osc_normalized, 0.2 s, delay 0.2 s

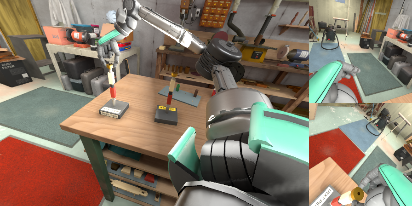R 557 -355 1165, -2 -1 -100, 81 58 -2, 12, tips 15 28 124, 15 67 125, 7 44 71, -10 40 64, -21 39 58. L 448 54 1235, 38 -65 -66, -91 -38 -15, 96, tips 15 12 123, 21 -106 124, 4 -106 125, -13 -107 122, -28 -104 102. Base. Head -52 30. Camera 109 -71 1321, 47 -68 -56, -78 -62 9

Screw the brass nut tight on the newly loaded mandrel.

[-0.008, 0.004, -0.002, 0.005, 0.008, -0.628, 1.00, 0.000, 0.000, 0.000, 0.000, 0.000, 0.000, 0.000, 0.000, -0.011, 0.001, 0.005, -0.009, 0.004, 0.007, -0.010, 0.000, 0.000, 0.000, 0.000, 0.000, 0.000, -1.00, 0.000, 0.000, 0.000, 0.000, 0.000, 0.000, 0.000, 0.000, 0.000, 0.000, 0.000, 0.000, 0.000, 0.000, 0.000, 0.000, 0.000, 0.000, 0.000, 0.000]
